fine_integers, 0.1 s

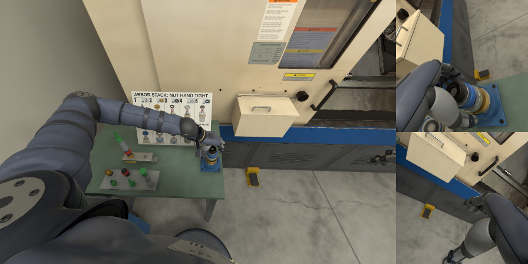R 423 -359 345, 0 0 -100, 98 17 0, 96, tips 15 -12 123, 21 106 124, 4 106 125, -13 107 122, -28 104 102. L 478 101 122, 1 -1 -100, -61 79 -1, 71, tips 15 -4 124, 21 -90 125, 4 -90 125, -13 -91 121, -27 -89 109. Base. Head 22 50. Camera 122 28 699, 60 24 -77, 37 -93 0
42321,-35911,34451,20172,24032,-1,9600,1504,-1207,12306,2108,10567,12423,397,10635,12531,-1252,10673,12161,-2814,10440,10220,47839,10114,12219,-10192,29690,-176,7146,1481,-354,12448,2089,-8977,12522,390,-9023,12530,-1268,-9082,12148,-2672,-8910,10912,0,0,0,3827,8723

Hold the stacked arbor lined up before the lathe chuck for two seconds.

42288,-35893,34459,20170,24032,0,9600,1492,-1200,12307,2112,10562,12425,393,10631,12533,-1256,10666,12164,-2816,10434,10224,47830,10144,10720,-10179,29669,-180,7144,1498,-338,12486,2086,-8983,12518,390,-9005,12531,-1261,-9103,12149,-2748,-9234,10784,0,2,0,3832,8721
